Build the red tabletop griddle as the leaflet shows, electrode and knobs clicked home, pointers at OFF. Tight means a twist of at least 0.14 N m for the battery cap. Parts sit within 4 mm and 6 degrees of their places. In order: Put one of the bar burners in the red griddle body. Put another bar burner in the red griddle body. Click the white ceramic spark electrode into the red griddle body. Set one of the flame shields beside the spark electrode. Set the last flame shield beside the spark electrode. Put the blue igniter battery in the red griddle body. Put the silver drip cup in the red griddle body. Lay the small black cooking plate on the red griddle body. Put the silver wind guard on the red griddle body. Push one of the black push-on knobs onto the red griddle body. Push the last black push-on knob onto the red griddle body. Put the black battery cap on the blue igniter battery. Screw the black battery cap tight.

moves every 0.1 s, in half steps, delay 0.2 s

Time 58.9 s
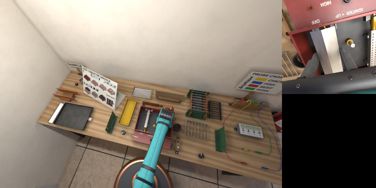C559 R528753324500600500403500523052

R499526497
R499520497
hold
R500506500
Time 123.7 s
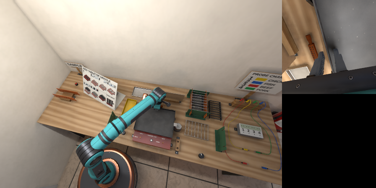C559 R519752364500600500477500403024

R498484499
R498466499
R506452505
R521448512
R545456527
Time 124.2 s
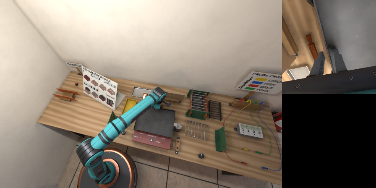C559 R519751364500600500477500403024

R573464543
R596472558
R612476568
R619480571
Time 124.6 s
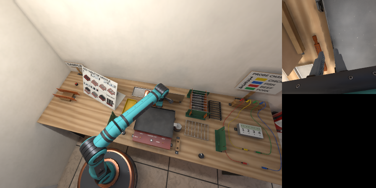C559 R524744368500600500477500403024

R623484573
R625486574
R625486574
R617488570
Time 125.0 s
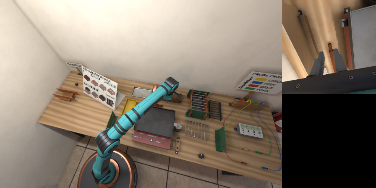C559 R542740379499600500477500403024

R605488562
R585490551
R561492535
R536494521
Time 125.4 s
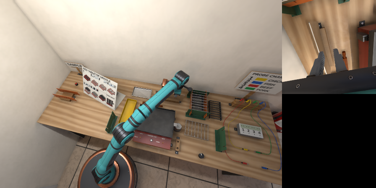C559 R561739390499600500477500403024

hold
hold
hold
hold
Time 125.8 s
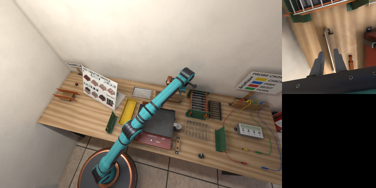C559 R569738395499600500477500403024

hold
hold
hold
R494496499
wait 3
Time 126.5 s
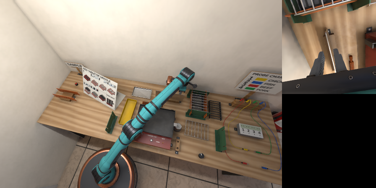C559 R569738395500600500477500403024

hold
R474504503
R452514508
R425532514
R411548516
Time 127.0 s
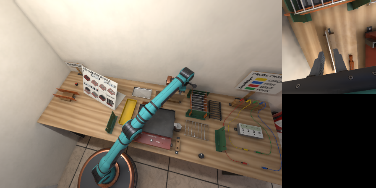C559 R568739395500600500477500403024

R413560517
R424560515
R444548511
R459536507
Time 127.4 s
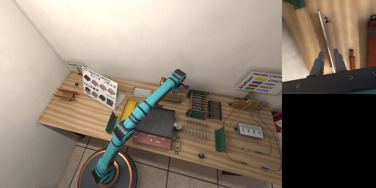C559 R555746398500600500477500403024

R474520503
hold
hold
hold
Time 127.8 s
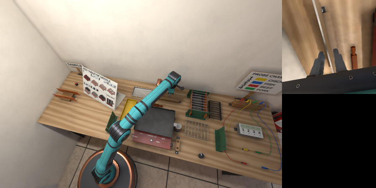C559 R550752399500600500477500403024

hold
R498496499500500500476
hold
hold
hold
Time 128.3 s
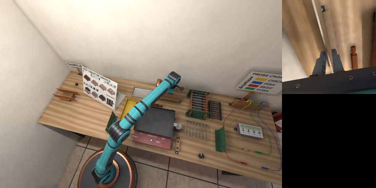C559 R549752399500600500477500403005

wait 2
R496486498
R496470498
R496442498
R494414495
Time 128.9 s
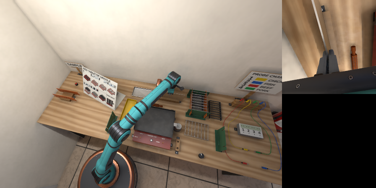C559 R549752399499600500477500403003

R483392483
R467384462
R446386440
R429398420
